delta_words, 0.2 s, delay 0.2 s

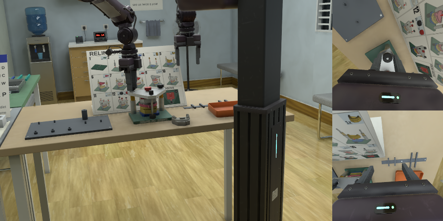R 88 217 1648, 0 100 0, 97 0 25, 82. L -153 285 1482, 1 100 0, 35 0 93, 34. Base. Camera 413, -1 26 97, 100 5 0

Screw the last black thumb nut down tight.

R right 0 L away 1 tipnear 1 ccw 54 B500500500
